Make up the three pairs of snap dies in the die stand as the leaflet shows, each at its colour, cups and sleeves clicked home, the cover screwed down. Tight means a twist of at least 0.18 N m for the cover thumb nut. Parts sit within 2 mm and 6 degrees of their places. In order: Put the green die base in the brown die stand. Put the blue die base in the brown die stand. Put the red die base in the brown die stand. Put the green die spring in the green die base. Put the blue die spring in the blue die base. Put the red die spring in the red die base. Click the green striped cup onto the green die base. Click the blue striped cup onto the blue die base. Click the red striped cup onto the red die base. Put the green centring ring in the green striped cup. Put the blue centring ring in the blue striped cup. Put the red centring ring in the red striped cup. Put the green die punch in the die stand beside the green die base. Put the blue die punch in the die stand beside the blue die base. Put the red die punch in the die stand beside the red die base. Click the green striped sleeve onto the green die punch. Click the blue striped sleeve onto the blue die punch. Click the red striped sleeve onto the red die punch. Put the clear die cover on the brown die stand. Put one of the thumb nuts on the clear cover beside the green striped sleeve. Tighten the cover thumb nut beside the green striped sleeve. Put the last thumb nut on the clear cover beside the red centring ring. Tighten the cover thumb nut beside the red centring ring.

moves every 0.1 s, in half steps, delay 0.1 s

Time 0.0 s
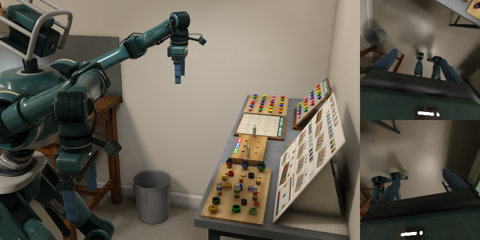C521 R447621438499600500486500401110e441573512 L500602624500600499487499401110e454581673

hold
R500496500 L500496500
R500482500e500482500 L500482500e500482500
R500466500e500464500 L500466500e500464500
R500452500e500456500 L500452500e500454500
R500448500e497454499 L500446500e500452496
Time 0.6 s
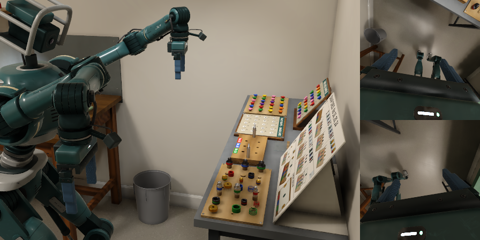C521 R447615438499600500486500401110e441569512 L500597624500600499487499401110e454577673

R500454500e497456499 L500452500e499456498
R500460500e500460500 L500462500e500462500
R500462500e500462500 L500464500e501462502
R500462500e500460500 L500462500e501460502
R500470500e503464501 L500468500e500464504
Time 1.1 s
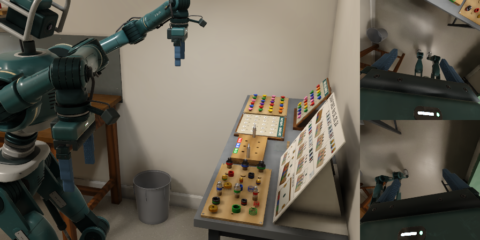C521 R447603438499600500486500401110e441557512 L500585624500600499487499401110e454565673

R500484500e503478501 L500484500e500478504
hold
hold
hold
hold
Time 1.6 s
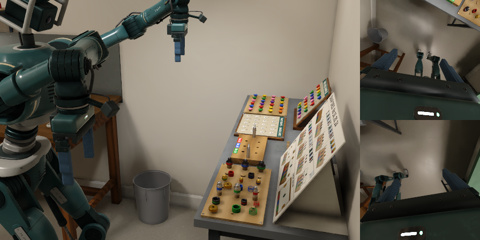C521 R447600438499600500486500401110e441552512 L500582624500600499487499401110e454560673

hold
B502501500
B505504499
B509508498
B513513497
B518516497
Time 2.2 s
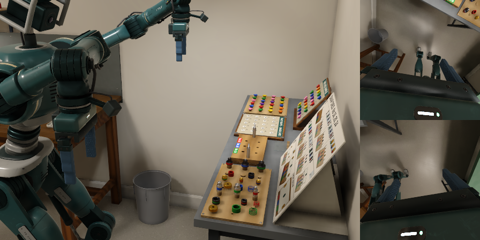C521 R448600439499600500486500401110e443552513 L502581625500600499486499401110e457560674

B522519496
B525522495
B528525494
B531528494
B534531493
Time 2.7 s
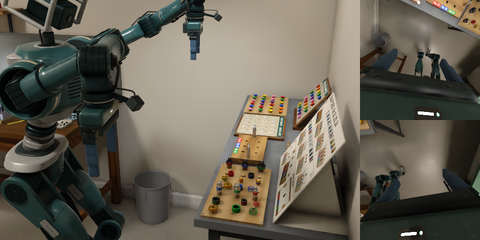C521 R460600446499600500484500401110e455552521 L517581632500600499485499401110e472560682

B537533492
B539534492
B541535492
B542536492
B543538492
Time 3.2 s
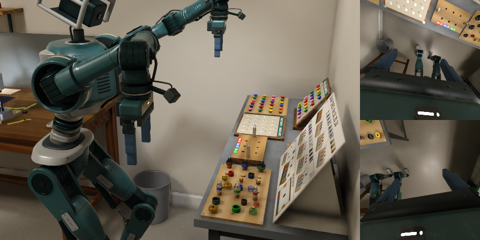C521 R478600459499600500482500402110e476552533 L541582643500600499482499402110e497560694

B543538491
B543538491
B543538491
B542538492
B541537492
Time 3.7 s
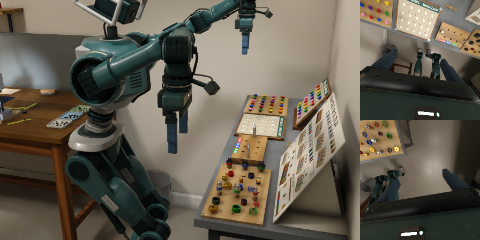C521 R501600472499600500478500402110e501552547 L569582654500600499479499402110e527560707

B539535492
B538533492
B536531493
B533528494
B529526494
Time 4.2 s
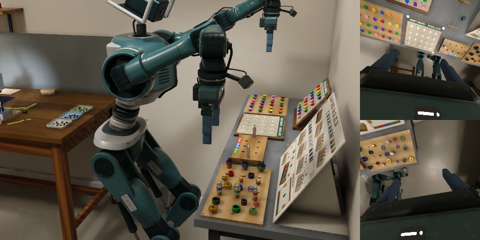C521 R521600484499600500476500403110e523552558 L595582664500600499476499403110e555560718

B526523495
B522520496
B519517496
B515514497
B511510498
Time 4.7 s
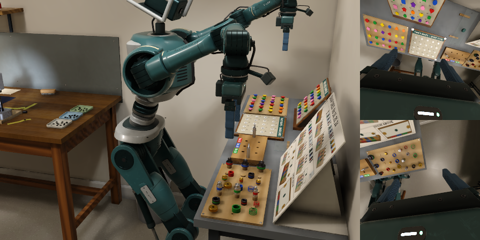C521 R534600491499600500474500403110e538552566 L611582670499600499474499403110e572560724

B507506499
hold
hold
hold
hold
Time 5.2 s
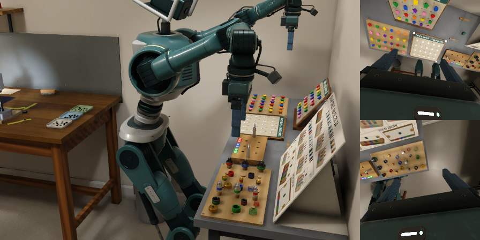C521 R538600493499600500473500404110e542552567 L615582671499600499474499404110e576560726

R497500499499500503500
R490502497498498505500
R484504493497496510500
R477504490495496515500
R469504489492494518500
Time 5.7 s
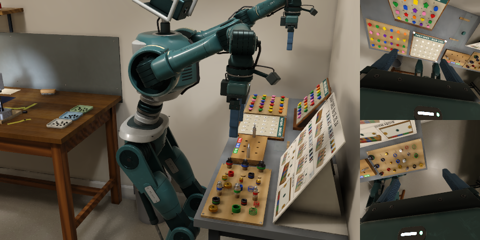C521 R536601492495600499475498403110e542553567 L615581671500600499474499404110e576560726

R465502488491492521500
R458500487492492527500e515532500
R453496485491490532500e517540499
R450492484491488536500e516538502
R444486484493488540500e514538503
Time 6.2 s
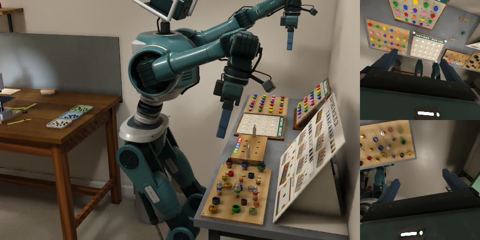C521 R525601489473596492484487402110e546560568 L615582671500600499474499404110e576560726

R443478487492486544500e516548502
R443470487494484548500e516554502
R444460490496484554500e515558505
R448448493496484558500e514560507
R456440499497484562500e512566508
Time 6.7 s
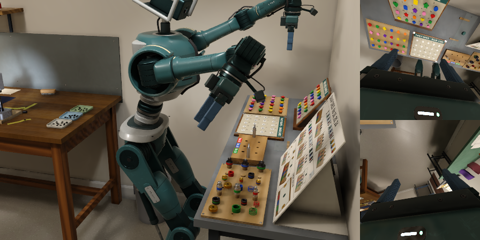C521 R511595486442579482503480402110e550573568 L615581671500600499474499404110e576560726

R467428505501486566500e509570511
R480420510504488572500e506572508
R494414518507488575500e502580510
R512408525508490579500e498586516
R533406534509494581500e493584516
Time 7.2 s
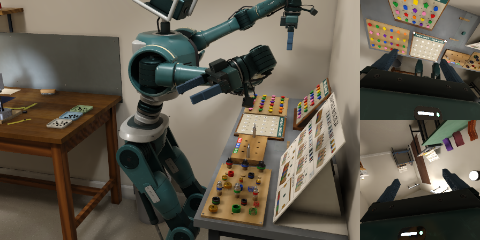C521 R502573488408526472528495404110e552592571 L615581671500600499474499404110e576560726

R552408543510500582500e486586514
R564416551509506585500e480588510
R565430549504514585500e470592500
R556442537496522586500
R535452518487526583500
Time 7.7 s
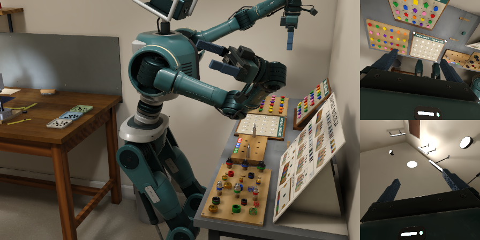C521 R517550499413458473518525405110e548615574 L615582671500600499474499404110e576560726

R519460499482528583500
R513464490480528582500e408580417
R519468488480528584500e397568417
R530474490482530583500e386556417
R542482491486532581500e376542419
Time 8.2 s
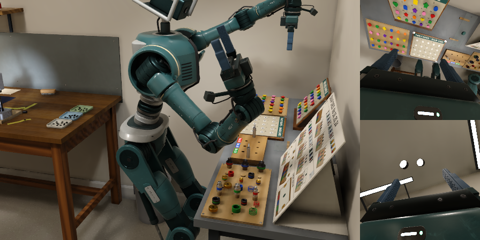C521 R524539500466406499476510403110e526637557 L615582671500600499474499404110e576560726

R551488492490534580500e370526426
R566500497489538578500e369508433
R594522509483548580500e372496440
R629562525471558581500e384488455
R651608542456564577500e402488471
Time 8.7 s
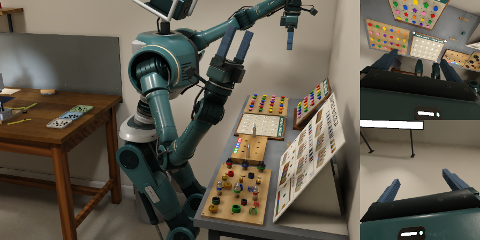C521 R541539498543410507450470419110e491643539 L615581671500600499474499404110e576560726

R652642559437562569500e421488482
R640660588413554562500e443486487
R620646617393536546500e472482485
R592608635388510528500e506482482
R567574637392492512500e529480482
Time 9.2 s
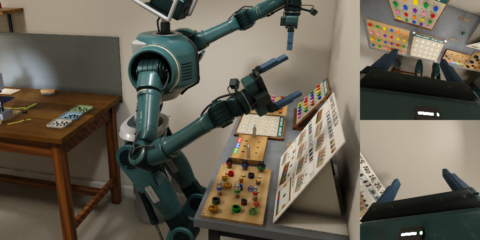C521 R579574517590458514459409492110e473639534 L615581671500600499474499404110e576560726

R548554634397482501500e541478483
R535550628398476494500e546478485
R523550618400470489500e546476485
R512554608403466484500e544474486
R503556596405464480500
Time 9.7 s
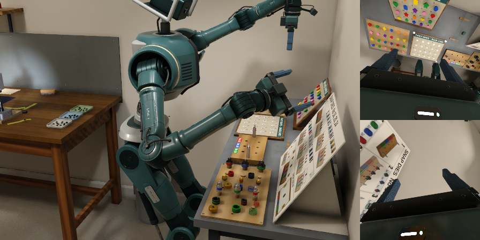C521 R593591551586494551457439566110e482634529 L615582671500600499474499404110e576560726

R496560584409460479500
R489560569414458479500e536470487
R485562554418456480500e531466487
R480562541420454479500e530468490
R478560531424452479500e529470490
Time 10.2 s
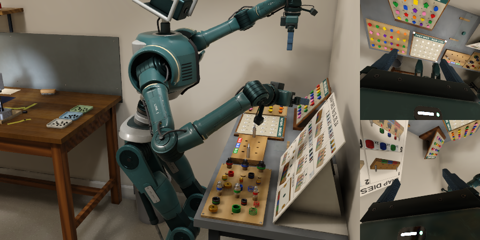C521 R593608572566534567426511566110e492626526 L615582671500600499474499404110e576560726

R477558518430450481500e524470490
R474556506436450485500e523470493
R473552498441450488500e519470492
R473548492443450489500e517472493
R473542483447450492500e517472493
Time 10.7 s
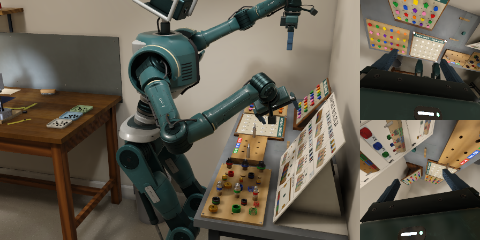C521 R586624576543569559413549506110e498618523 L615581671500600499474499404110e576560726

R474536478452450494500e515474494
R474532474455452497500e513474495
R473528472458454498500e512478497
R474524469461458501500e509478496
R476520469467460503500e507476495
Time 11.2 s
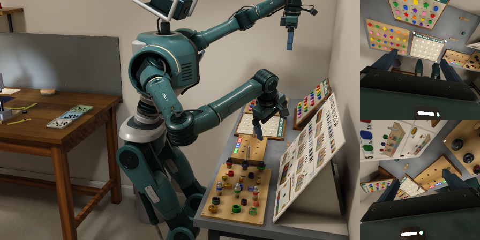C521 R580633571525588540425544451110e502611522 L615581671500600499474499404110e576560726

R478516468469462504500e507480497
R481512469472466505500e505480496
R482510471476470505500e506482498
R482506473479472507500e503484497
R485506474481474508500e503484497
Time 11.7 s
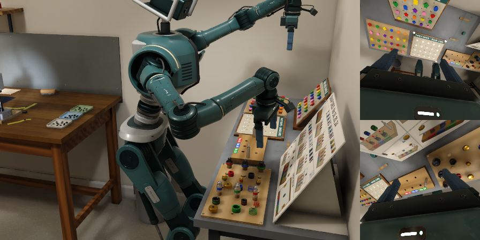C521 R574637563511598518448521417110e503606521 L615582671500600499474499404110e576560726

R486504476483478507500e504488498
R487502479487482505500e502492499
R489500485489486505500e502494499
R493500488491488504500e502494499
R496500491493490503500
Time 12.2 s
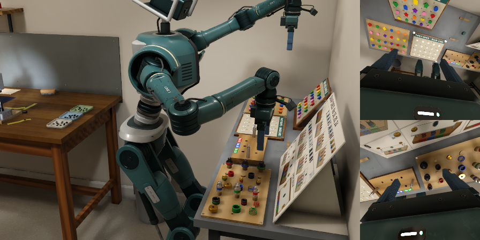C521 R569638556502600503467504406110e504603520 L615582671500600499474499404110e576560726

R497500493497494503500
hold
R500500500500500500500
R500500500
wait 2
R500500500500500500460
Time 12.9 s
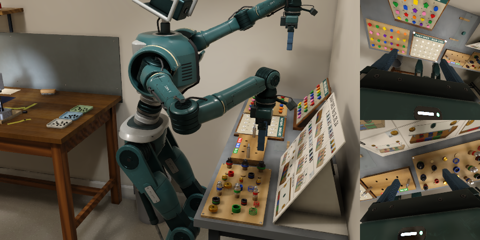C521 R568638554500600500472500404110e504602520 L615582671500600499474499404110e576560726

R500504500500500500460
R499522498500500500460
R501544497498500501460
R501554497497500499460
R502554499499500498460
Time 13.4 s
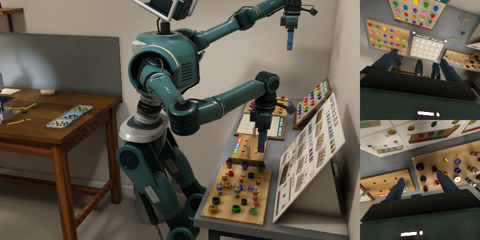C521 R568642554500600500472500404082e503604520 L615582671500600499474499404110e576560726

R500542500
R499528498
R499512498
R500504500
hold
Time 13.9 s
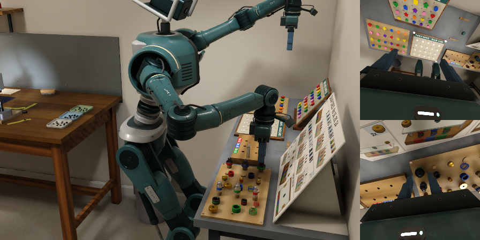C521 R569653554501600499472499404038e502607520 L615582671500600499474499404110e576560726

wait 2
R500508500
R501518502
R501524502
R500526500
R500524500
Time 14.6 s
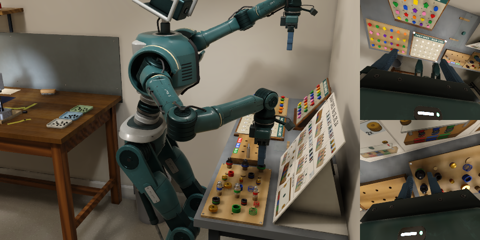C521 R569655554500600499472500404038e501608521 L615582671500600499474499404110e576560726

R500518500
R500512500
R500506500
hold
R500502500500500500493
